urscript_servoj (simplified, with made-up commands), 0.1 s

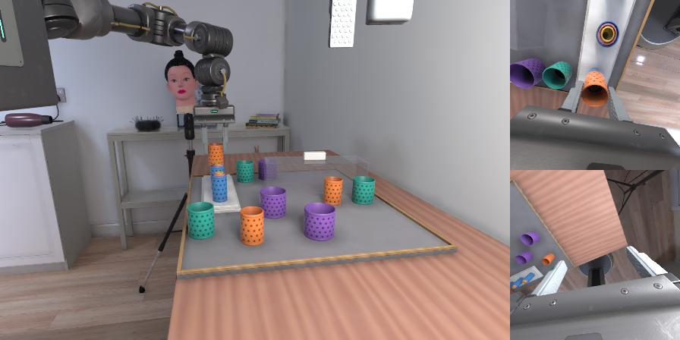R joints 124 11 -118 82 -75 36 158, 574 -136 1134, 0 0 -100, 0 -100 0, 110. L joints 109 79 -122 122 -77 -4 54, 349 493 913, 0 0 -100, -98 -22 0, 42. Torso joints 754. Camera 517 -375 1094, -6 96 -27, 100 6 -1
right: servoj([2.1616, 0.1878, -2.0531, 1.4300, -1.3053, 0.6223, 2.7538])
right: rq_move(0)
left: servoj([1.8943, 1.3834, -2.1256, 2.1367, -1.3412, -0.0755, 0.9477])
left: rq_move(157)
set_torso([0.754])

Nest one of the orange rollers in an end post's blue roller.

right: servoj([2.1600, 0.1887, -2.0530, 1.4314, -1.3042, 0.6205, 2.7548])
left: servoj([1.8482, 1.3603, -2.2088, 2.0992, -1.2221, -0.1335, 0.9159])
left: rq_move(164)
set_torso([0.755])
